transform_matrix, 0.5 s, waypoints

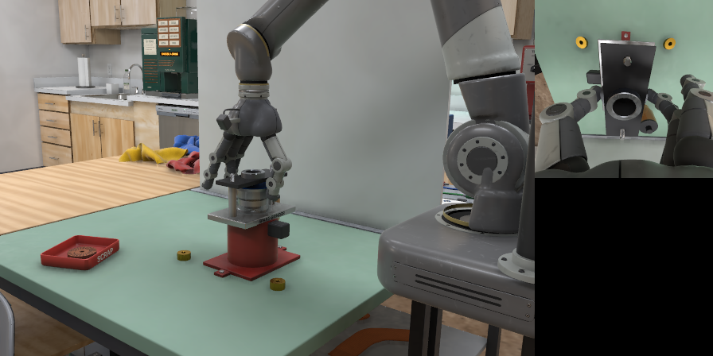R 503 47 161, 0 0 -100, 100 4 0, 70, tips 0 -48 176, 30 100 174, 0 46 178, -30 95 176. Camera -218 831 415, 64 -74 -22, -75 -66 1
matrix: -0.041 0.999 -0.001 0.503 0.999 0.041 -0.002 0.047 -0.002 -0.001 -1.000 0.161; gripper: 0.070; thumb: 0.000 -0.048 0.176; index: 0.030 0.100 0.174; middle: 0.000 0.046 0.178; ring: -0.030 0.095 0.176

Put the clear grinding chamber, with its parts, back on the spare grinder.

matrix: -0.041 0.999 0.001 0.502 0.999 0.041 -0.002 0.047 -0.002 0.001 -1.000 0.161; gripper: 0.077; thumb: 0.000 -0.052 0.176; index: 0.030 0.100 0.175; middle: 0.000 0.050 0.178; ring: -0.030 0.094 0.177
